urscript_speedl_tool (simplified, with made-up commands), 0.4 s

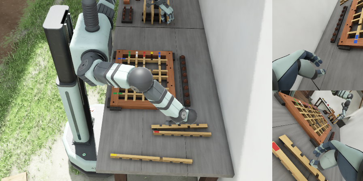R 202 1101 761, -3 100 2, -4 -2 100, 17, tips 13 24 104, 20 54 105, 6 54 105, -8 34 56. L 192 1008 1439, 1 100 0, -89 0 46, 17, tips 12 -25 105, 20 -54 106, 5 -54 105, -8 -34 55. Base. Camera 1160, 1 76 65, 100 -1 0

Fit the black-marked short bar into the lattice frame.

right: speedl(in_tool([0.000, 0.000, 0.011, 0.00, 0.00, 0.00]), a=5)
right: rq_move(200)
right: set_thumb([0.000, 0.000, 0.000])
right: set_index([0.000, 0.000, 0.000])
right: set_middle([0.000, 0.000, 0.000])
right: set_ring([0.000, 0.000, 0.000])
left: speedl(in_tool([0.000, 0.001, 0.000, 0.00, 0.00, 0.00]), a=5)
left: rq_move(202)
left: set_thumb([0.000, 0.000, 0.000])
left: set_index([0.000, 0.000, 0.000])
left: set_middle([0.000, 0.000, 0.000])
left: set_ring([0.000, 0.000, 0.000])
set_base([0.000, 0.000, 0.000])
